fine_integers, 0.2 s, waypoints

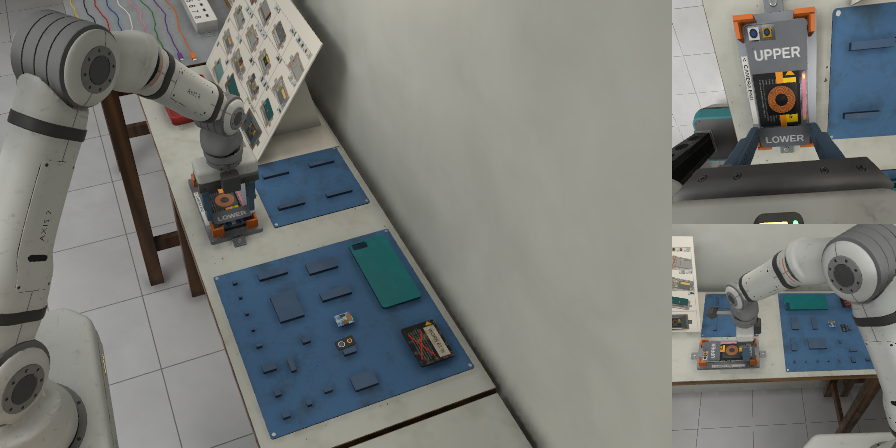R 446 359 42, -1 0 -100, 100 3 -1, 71. Camera 291 -598 965, 26 66 -71, 94 -35 2
44577,35900,4215,-21835,-22542,147,7087

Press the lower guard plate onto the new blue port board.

44632,35924,4224,-21828,-22545,114,6481
